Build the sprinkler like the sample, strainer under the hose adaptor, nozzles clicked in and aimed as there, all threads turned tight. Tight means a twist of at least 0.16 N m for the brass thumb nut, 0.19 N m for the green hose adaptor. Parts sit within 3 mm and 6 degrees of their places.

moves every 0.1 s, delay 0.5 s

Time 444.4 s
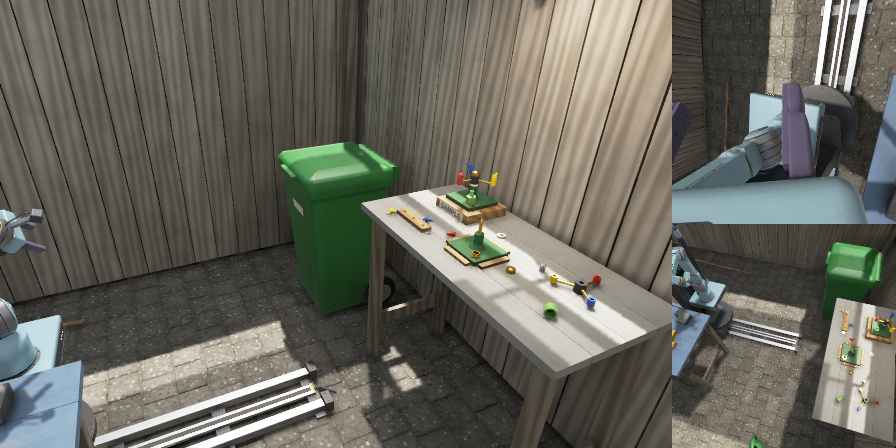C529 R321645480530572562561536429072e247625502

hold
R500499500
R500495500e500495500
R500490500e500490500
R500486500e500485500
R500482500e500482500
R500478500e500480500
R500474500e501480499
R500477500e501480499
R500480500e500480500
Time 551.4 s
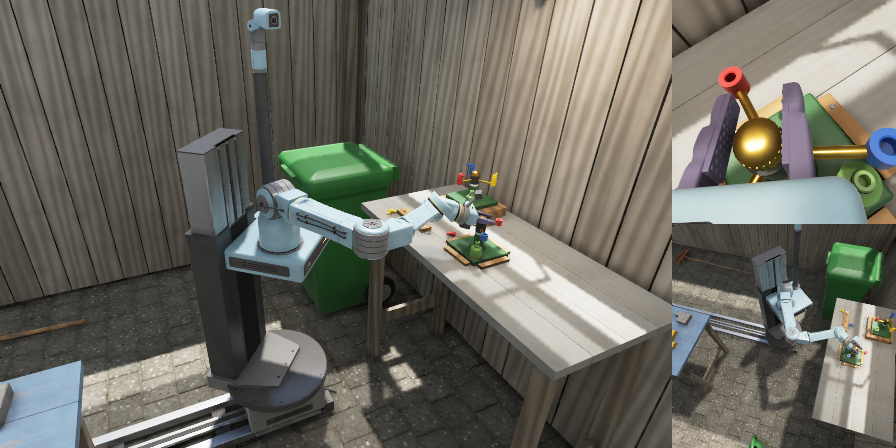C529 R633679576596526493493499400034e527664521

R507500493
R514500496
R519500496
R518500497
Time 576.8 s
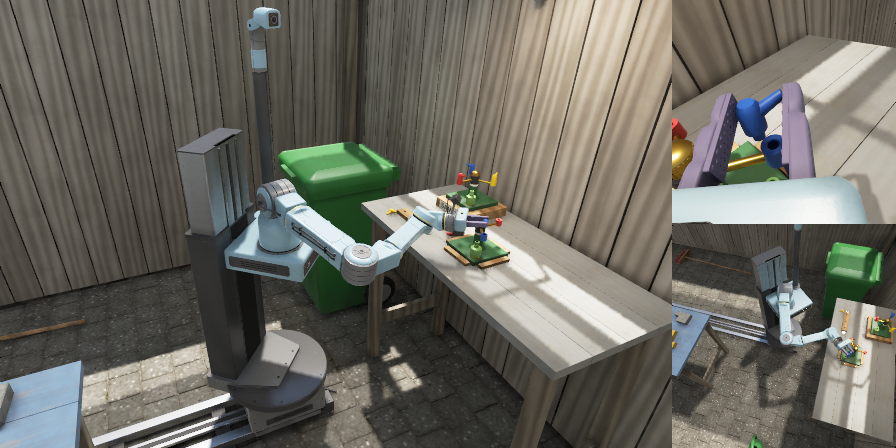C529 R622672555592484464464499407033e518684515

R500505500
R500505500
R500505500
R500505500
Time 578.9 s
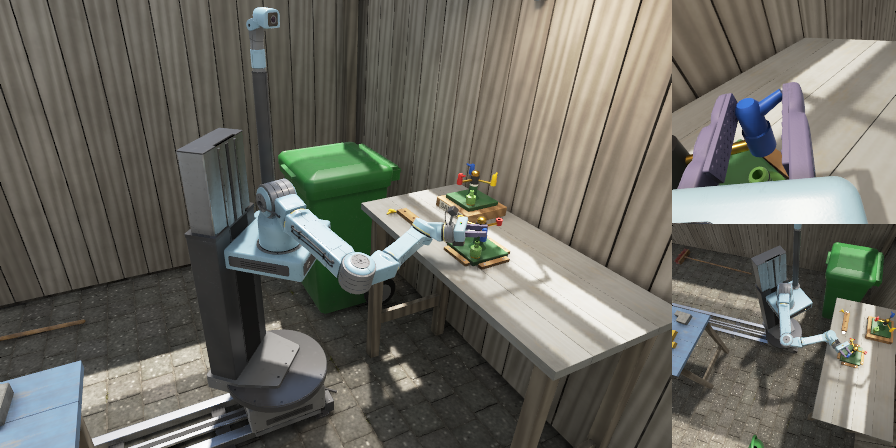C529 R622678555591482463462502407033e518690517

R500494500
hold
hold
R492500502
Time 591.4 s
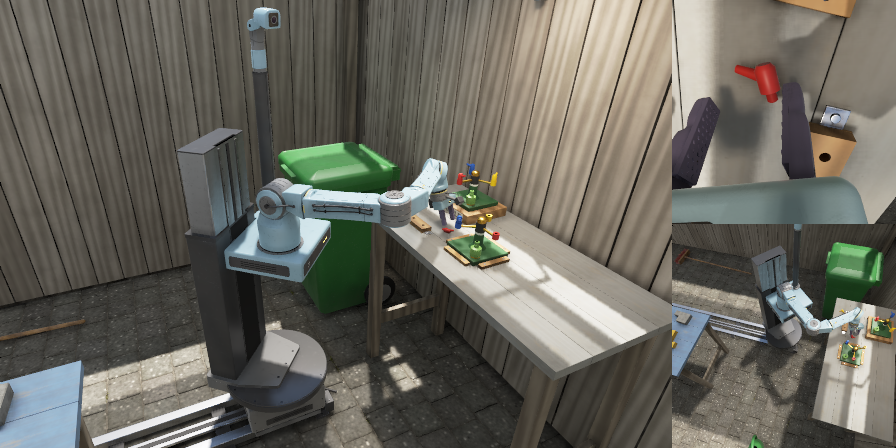C529 R605700611522595480432500426050e547657555

hold
R501502500500500499496
R503509502
R505517504499499500495
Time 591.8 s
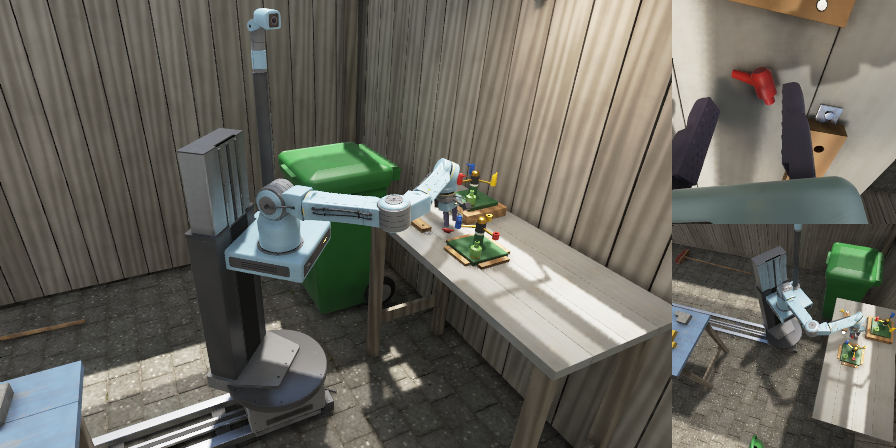C529 R606700609513599489433500426050e547659553

R505518504
R503516502
R501513499e500514501
R501511499
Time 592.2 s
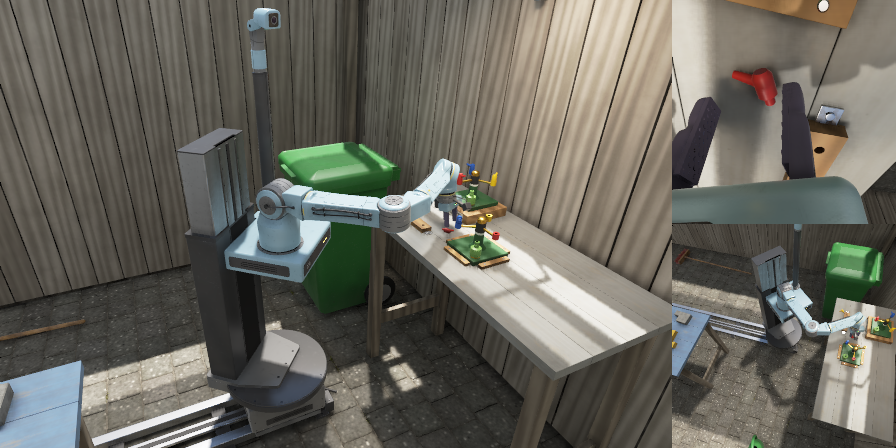C529 R606702609514598489433501426046e547661553

R500507500
hold
hold
R501502501500499501495
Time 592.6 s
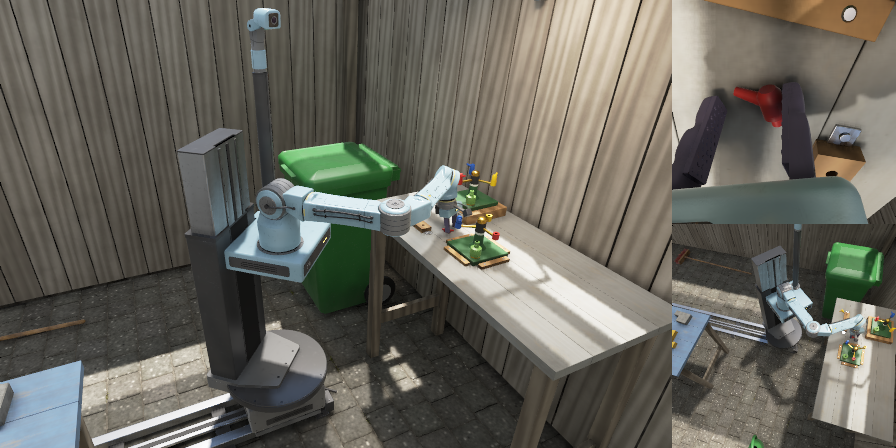C529 R608709610513598488433500426044e548666555

R502502502501498501460
R502502501500499501460
R501502500500499500465
hold
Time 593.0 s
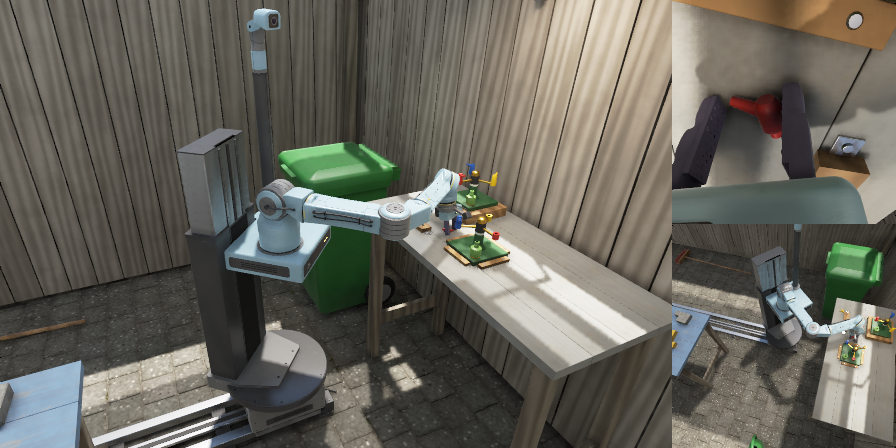C529 R608710610514598488433500426044e548667555

hold
hold
R500489500501498499500
R499475499503495497500e496490490
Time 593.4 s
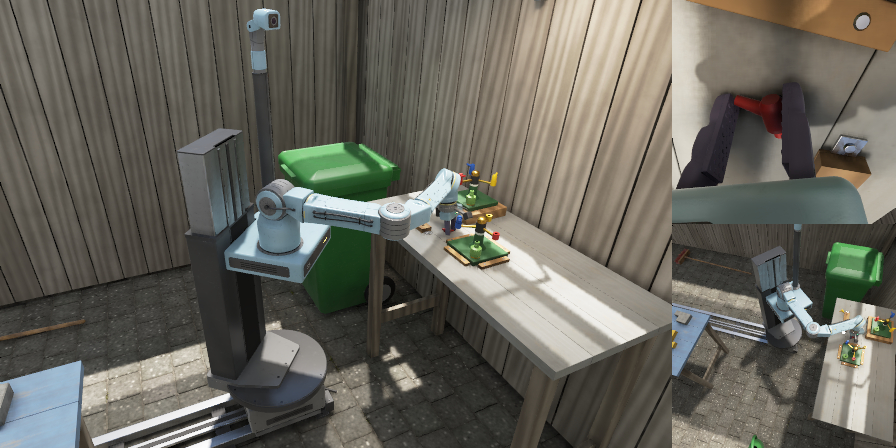C529 R608710610513598489435500424034e548668556

R497464498507490493500
R496463497509485490500
R496461495510482487500
R496462495510482487500
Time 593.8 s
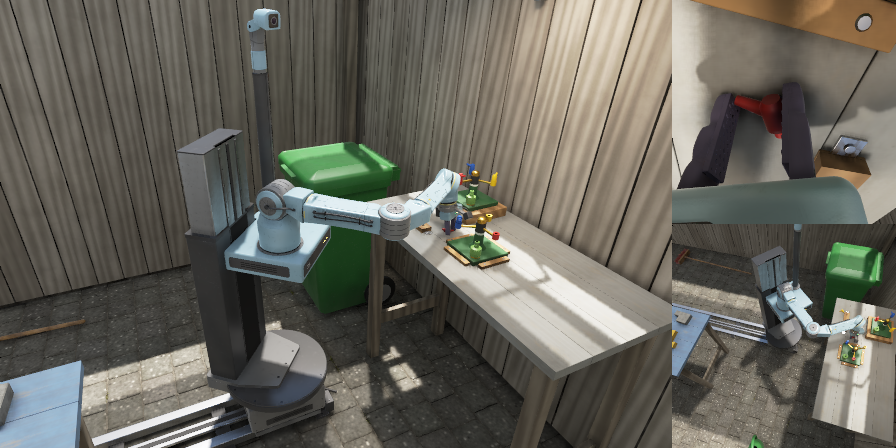C529 R609709610514598490436501423034e548667555

R498462492509483486500
R499461490509483485500e489526483
R501463487508484485500e491530488
R503465485507484484500e489517485
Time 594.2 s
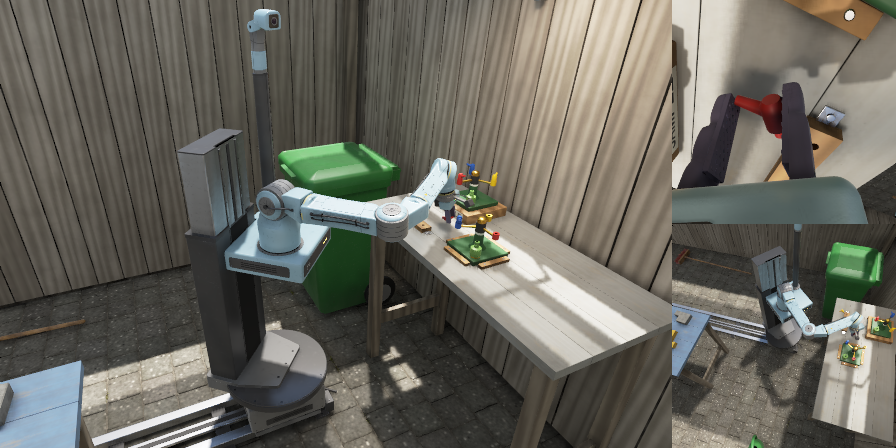C529 R607693609528596506454519413034e543664545

R504466483507485483500e486505480
R506467481507486483500e484502478
R508471477506486482500e483503478
R510473474505486481500e483504479
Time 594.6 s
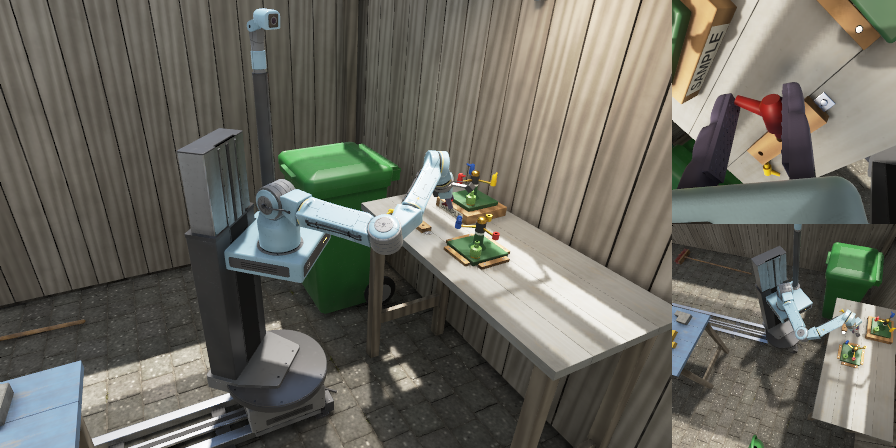C529 R606676605544585527484537409034e538672537

R513478472505488480500e483511482
R516483470505488479500e484515485
R518489468505489478500e486517488
R520496468504490478500e488521492
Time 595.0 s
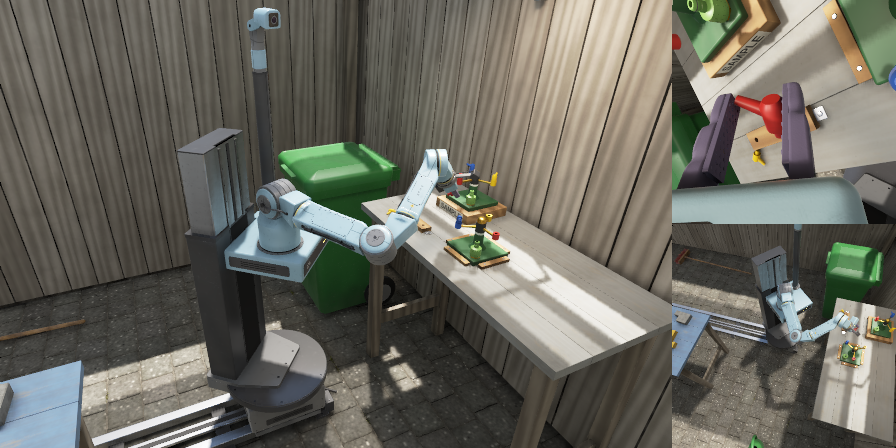C529 R609662596556569546515546412034e531674527

R522503469504491478500e490524496
R522508472504492477500e493525500
R521514476503493477500e497528506
R521518478503494477500e502532514
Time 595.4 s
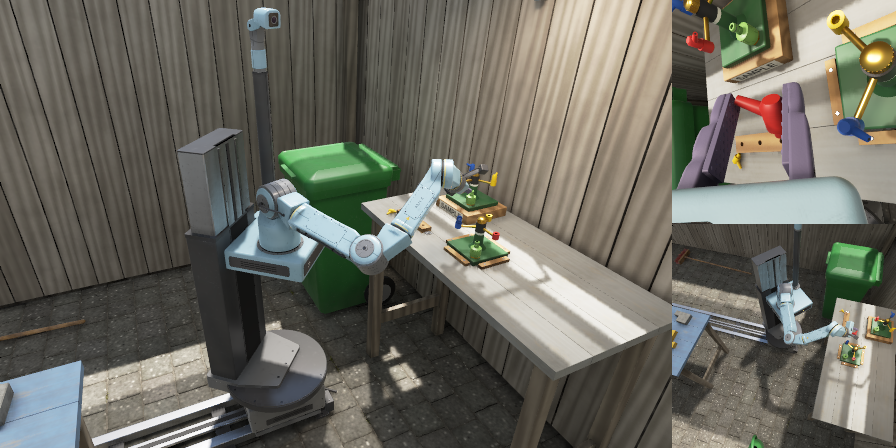C529 R615654583565546561544543421034e525679521

R521522482503495477500e505532519
R520524485504496477500e507531523
R518526488504497478500e508528525
R517527491503498478500e509521524
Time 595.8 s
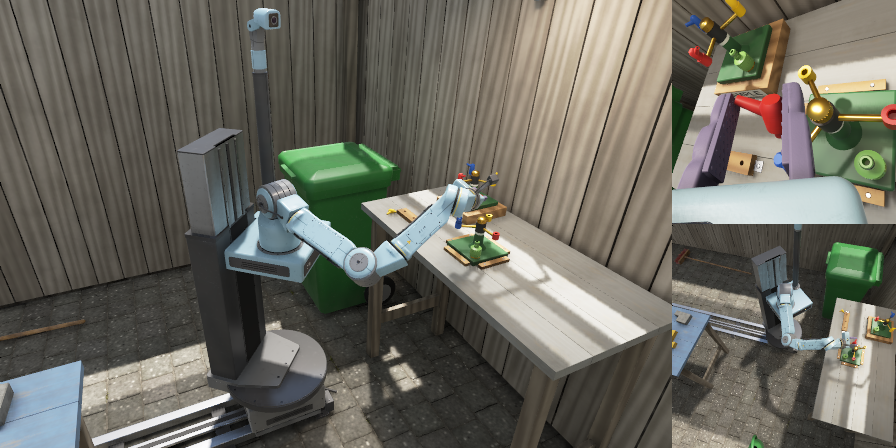C529 R624657571568520571565529430034e522690521

R512519495502500483500e507512516
R505509498
R500502500500500498500
hold
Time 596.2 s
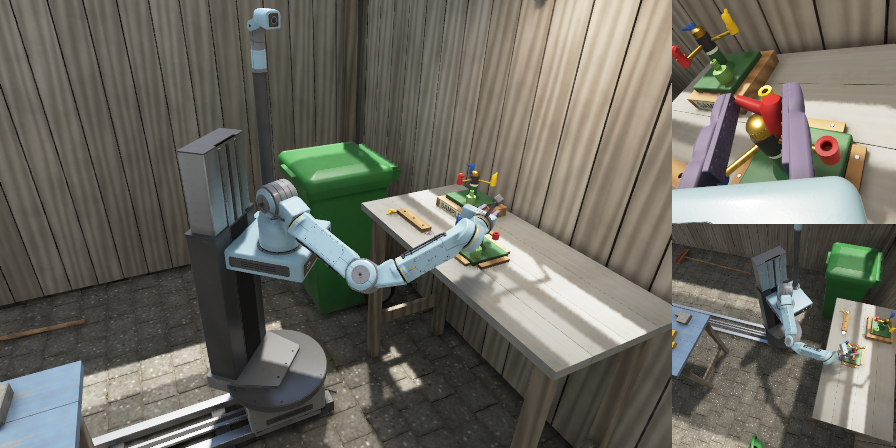C529 R633667564565494576576510436034e525703530

hold
R501500500499500501500
R501502499498499501500
R500504499498498501500e500492495
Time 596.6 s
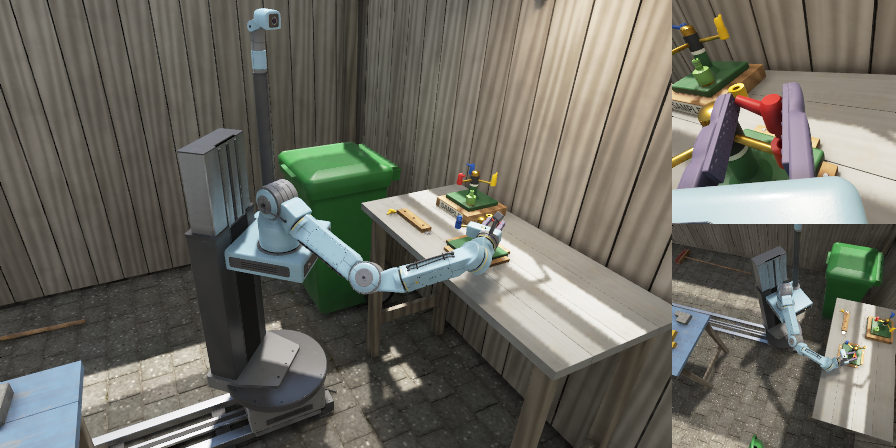C529 R636672563563483576577499436034e526706534

R500505500e499494495
R500504500e498497496
R500505500e498500497
R500506500e498500497
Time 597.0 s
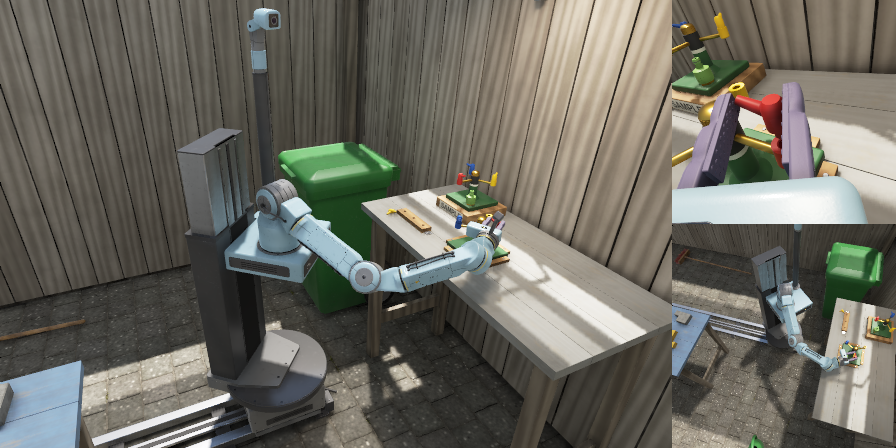C529 R636673563563484576577499436034e527705534

R500506500e498500498
R500505500e498500499
R500504500e499500499
R500503500499500500500
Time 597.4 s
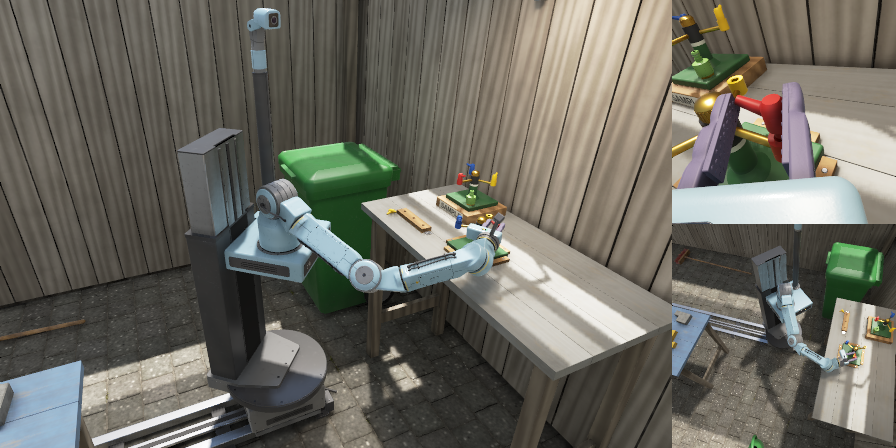C529 R636675563562485577578499437034e526704532

hold
R501503500
R501506500
R500509500
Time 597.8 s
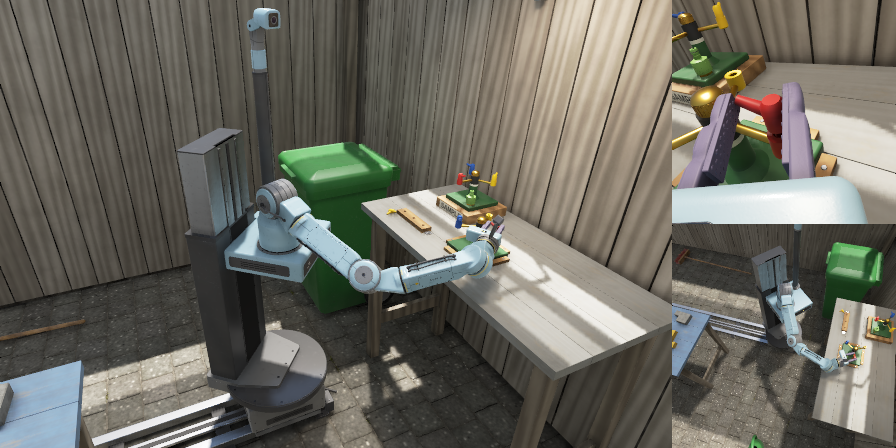C529 R636676563562485577578499437034e525703532

R500513500e497503498
R500515500e497502497
R501516500e497502499
hold
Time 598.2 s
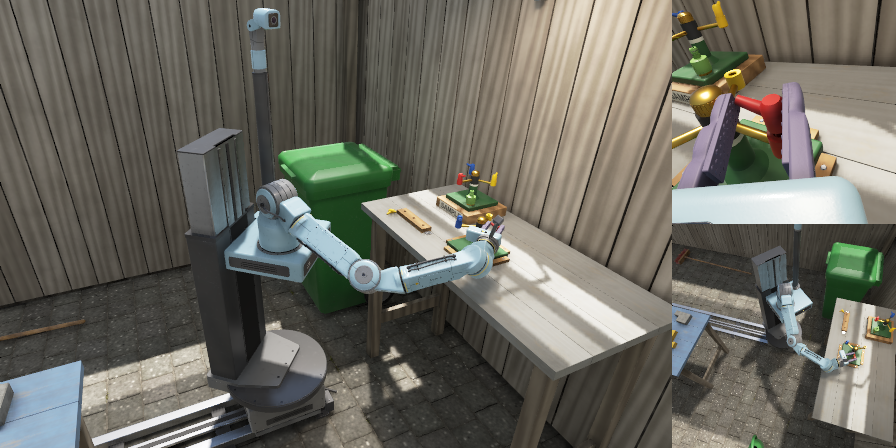C529 R636676563562485577578498437034e526703532

hold
R501511500
R501507500
R501503500
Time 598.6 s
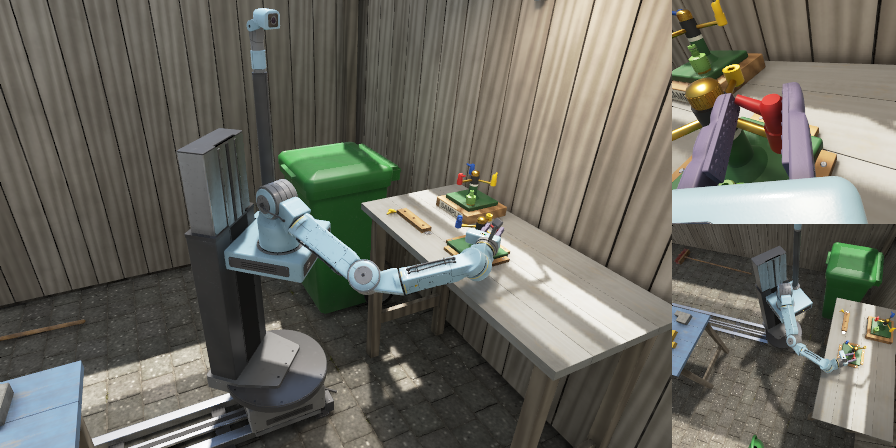C529 R636678562562483577578499437034e525704531

R501498500
R500494500
R500494500
hold
hold
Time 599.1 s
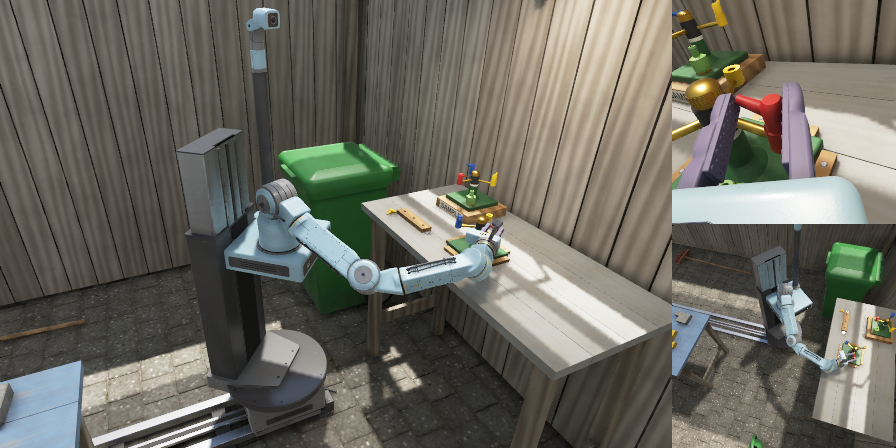C529 R636678563562484577578499437033e525703531

R500500499499500501500
R500502499498500501511
hold
R500502499
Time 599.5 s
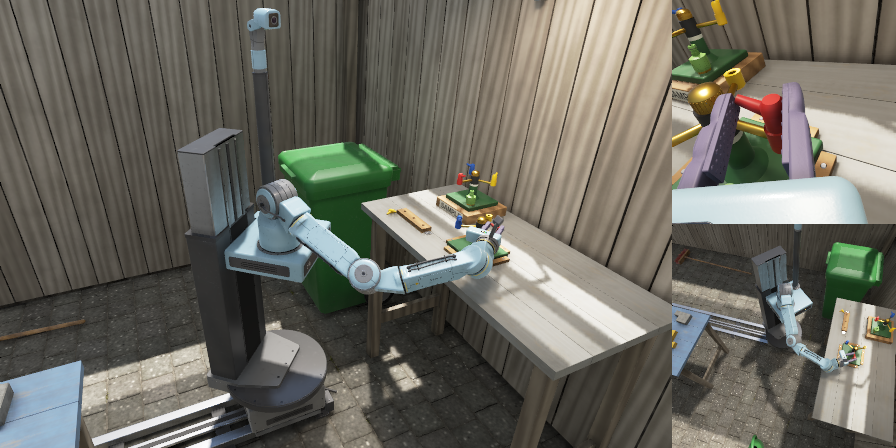C529 R636677563562486577578498437034e525702530

hold
hold
R500500499
R500499497500500501500
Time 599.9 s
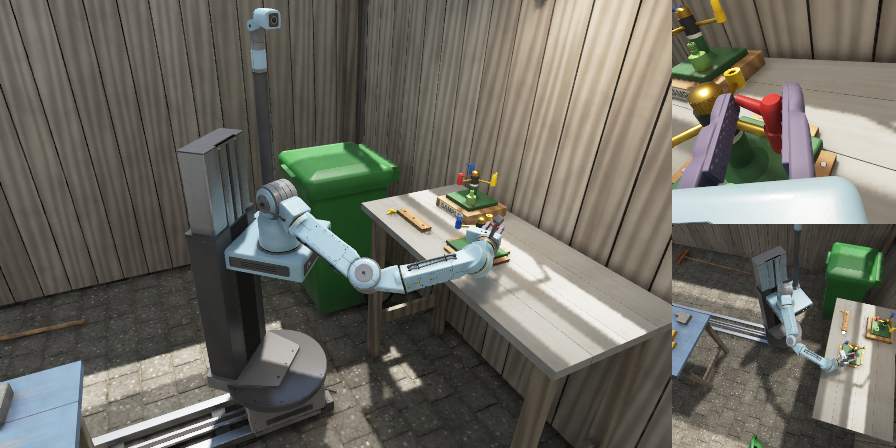C529 R636677563562487578578498437037e525701530

R496495493499502503500
R493491491499503506496
R495486493498505510500
R499485497497507514495
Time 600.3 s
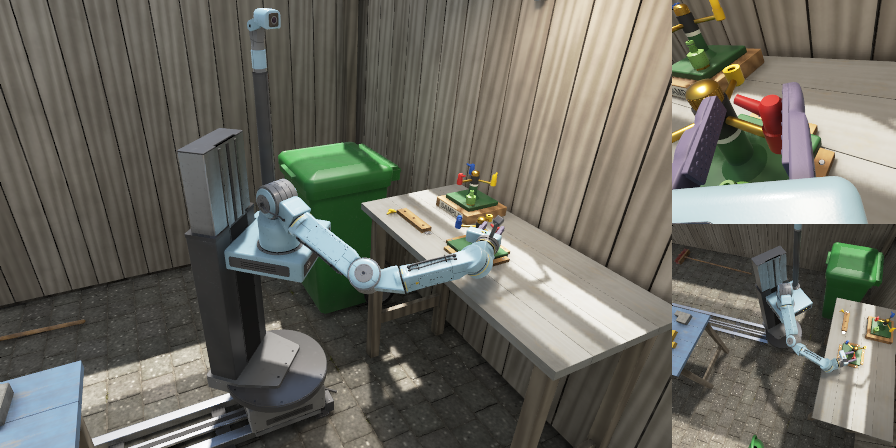C529 R636677562562488578578498437045e525701530

R500483499497509516500
R500484499497509516500
R500485499497509515500
R500485499498510515496
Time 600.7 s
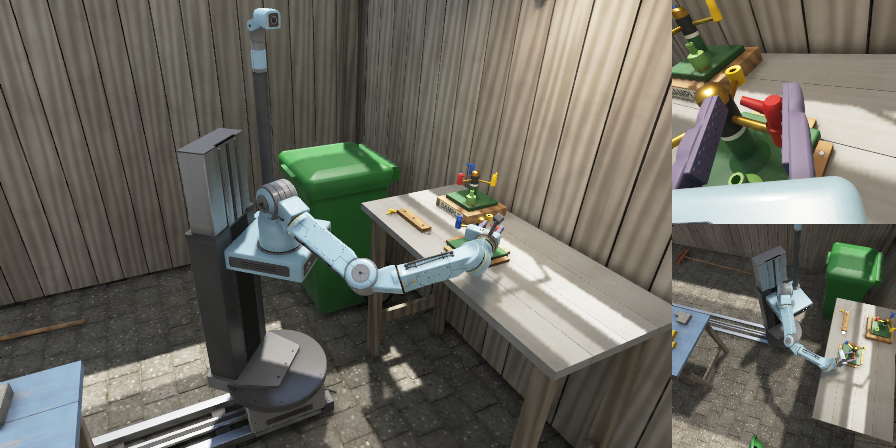C529 R634674559566495575575504434041e522697524

R500485499498511515500
R500484500498511515500
R499484500498512515500
R499485499498512514496
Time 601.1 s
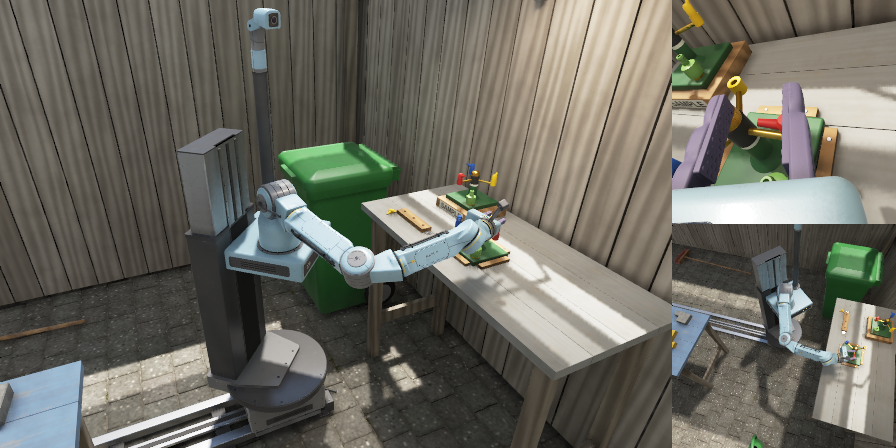C529 R634666559575514565563516424038e518678514

R499485499498512513500
R499485500499513513500
R499484501498514513497
R499484502498513513500
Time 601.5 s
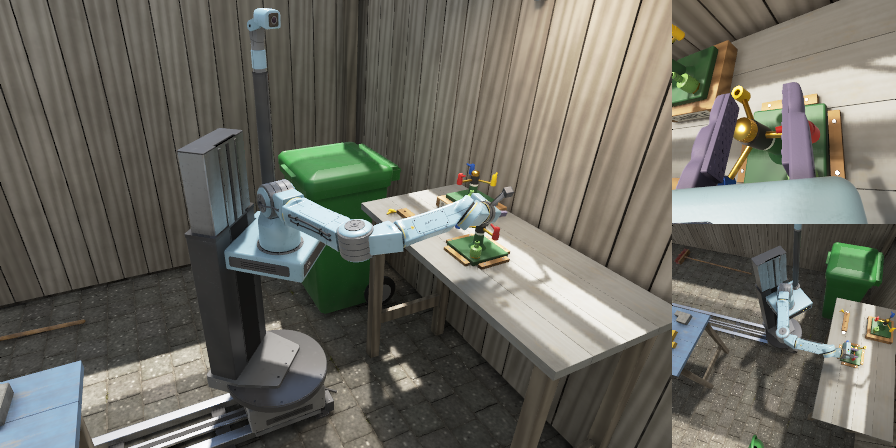C529 R634660559579533551544526414034e516651512

R499485503498514512500
R498489505498514511500
R497498508498514511500
R498509508498515511500
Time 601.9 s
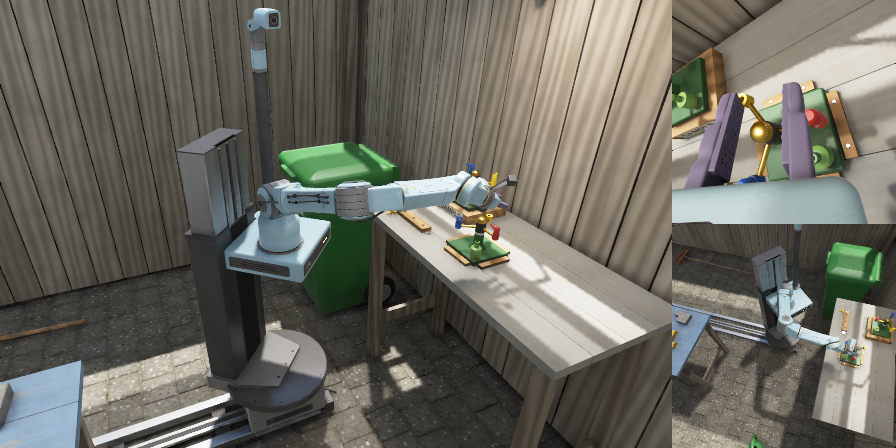C529 R634653559580549535521530407027e515625520

R498516506497516510500
R498519504497516510500
R498520501497516509500
R499521500497516509500
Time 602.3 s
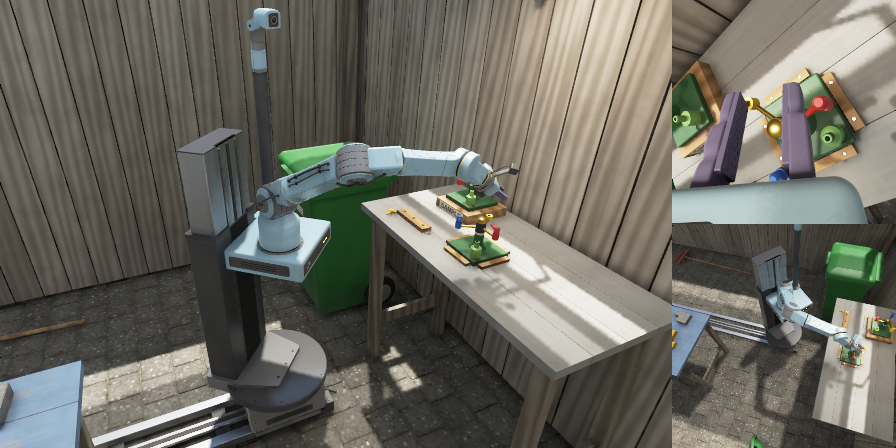C529 R633648561576563517497530405027e516607535

R498519500496516508500
R498520499496516508500
R498519499496516507500
R498519499496517507500
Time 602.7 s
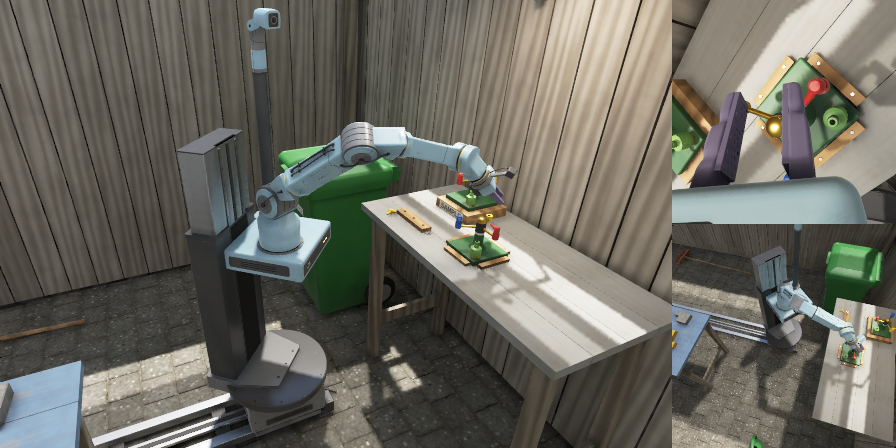C529 R632656562567574497470524408027e520601549

R498519499495517506500
R498519499494517506500
R498519498494516506500
R498518499495515505500
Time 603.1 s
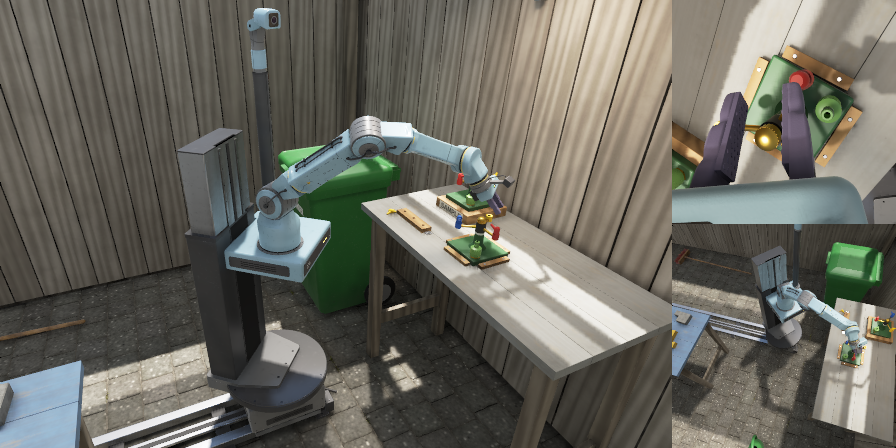C529 R632664562555580478446515417027e526601560

R499516498497510503500
R502514498
R502513495
R502512497
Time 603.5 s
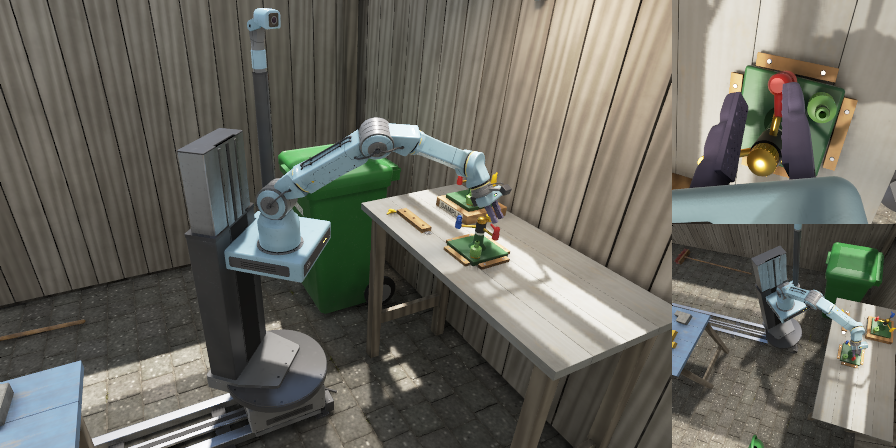C529 R631672562540582460427503432027e533606570

R501507498
hold
hold
hold
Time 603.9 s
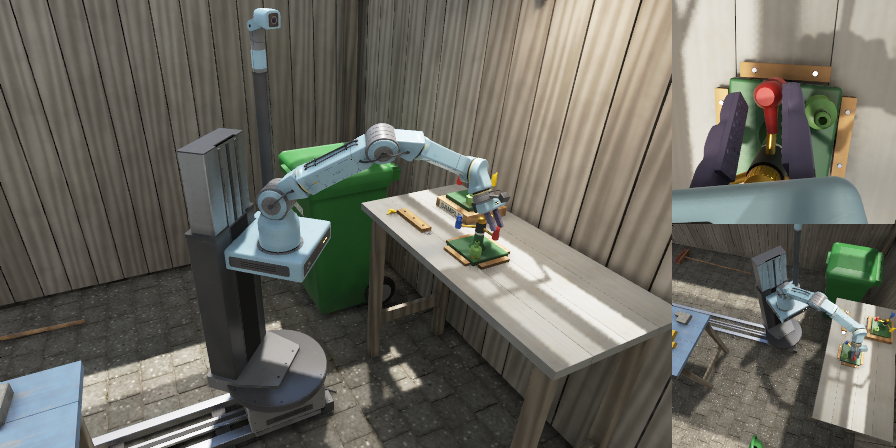C529 R631679560534582455421500439027e537611573

R500499501
R500497501499500499495
R501497502
R502499502500500500500
hold
R501500501
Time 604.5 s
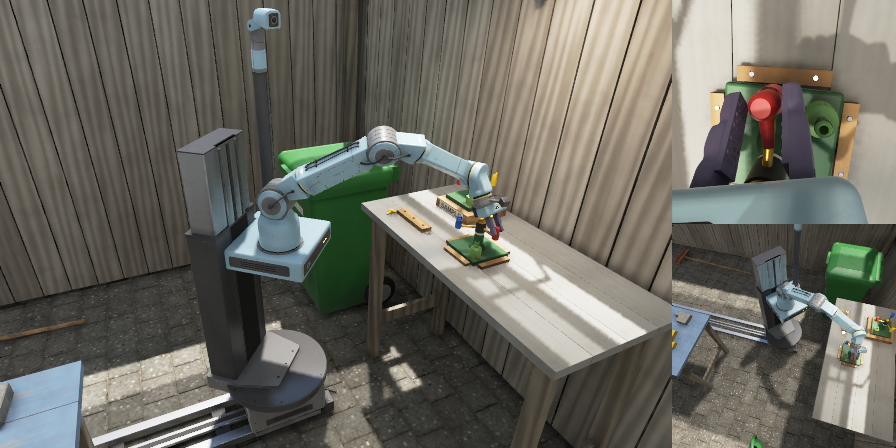C529 R631681560535582455421500439027e538612573

hold
R500500500500500500478
hold
hold
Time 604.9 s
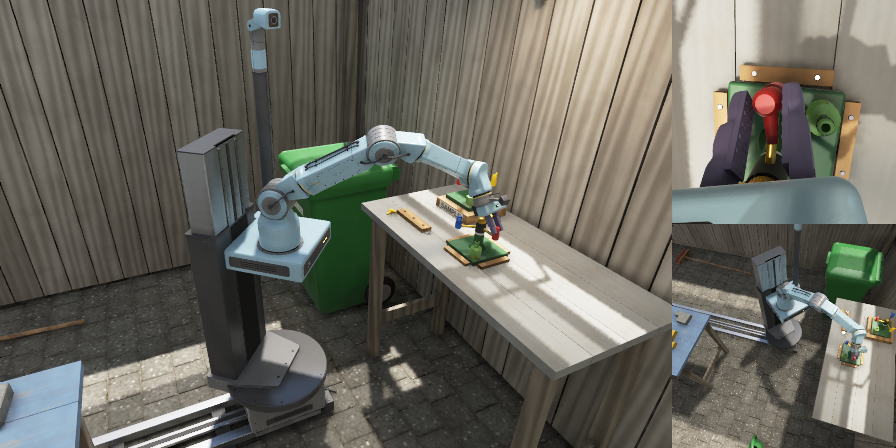C529 R632680560535582454421500439022e538612574

R500500500
hold
hold
hold
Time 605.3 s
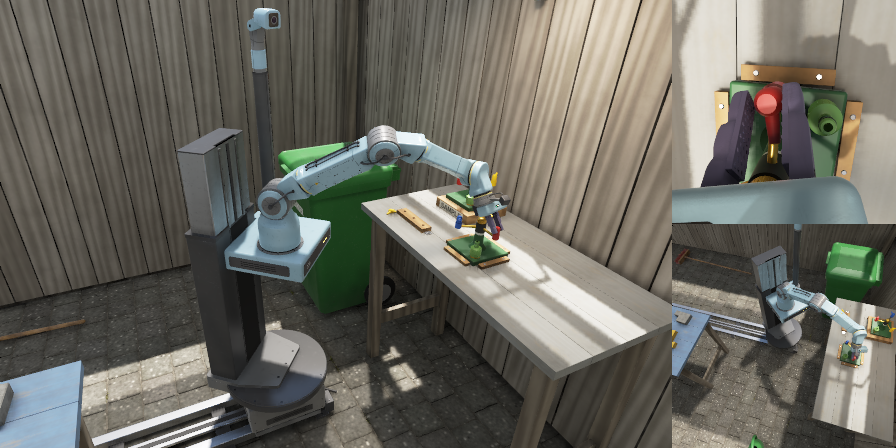C529 R632680561535582454421500439018e538612574

hold
R493501498500493500500
R486501496500486500500
R482499496500484500500
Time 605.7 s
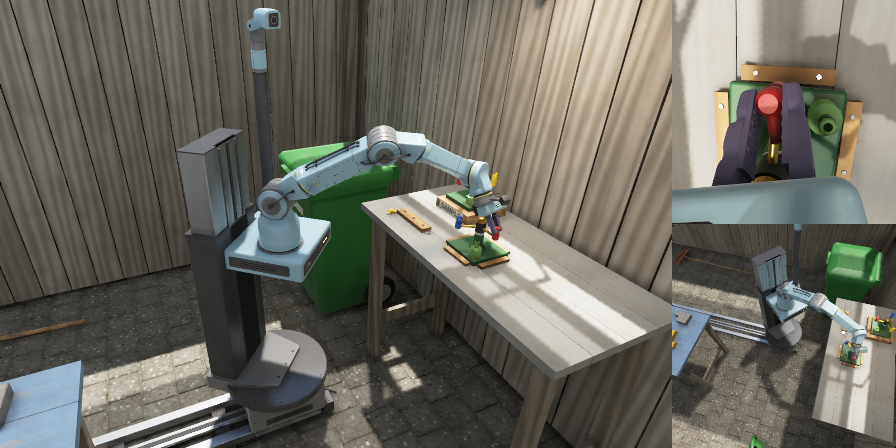C529 R632680561535582454421500439016e538612574

R482500498500484500500
R482500501501484500500
R482500503501483500500
R483500505500483500500
R484500507500484501500
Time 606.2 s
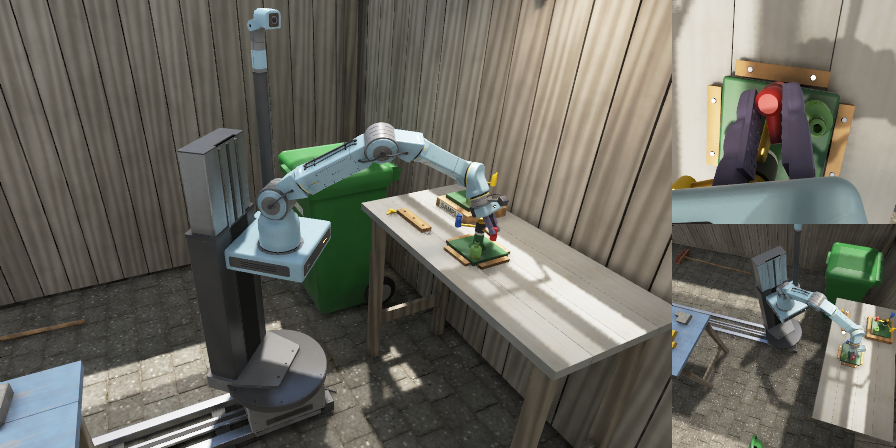C529 R628680559541582459429500429016e532605569

R484500509500484501500e485492484
R485500511501484500500
R487500513501484500500
R489500514500484500500
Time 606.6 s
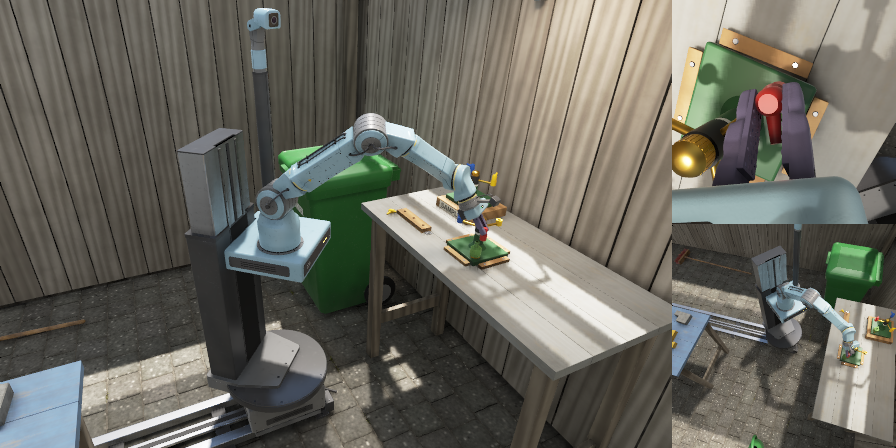C529 R621680560550581470449500414016e525598563

R490500515500484500500
R492500517501484500500
R494500518501484500500
R496500519501483500500
